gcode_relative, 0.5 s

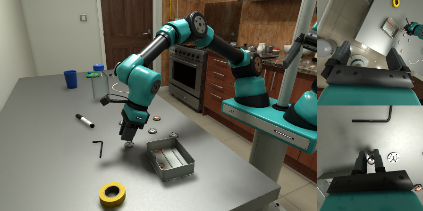R 814 -60 47, 36 -9 -93, -19 -98 2, 21. L 524 303 303, 57 -9 -81, 22 -94 26, 94. Camera 1044 505 407, -49 -78 -39, -85 53 1

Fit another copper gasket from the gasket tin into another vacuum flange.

T1 G91 G1 X2.2 Y-1.9 Z-9.0 A0.0 B0.0 C0.0 S18.2
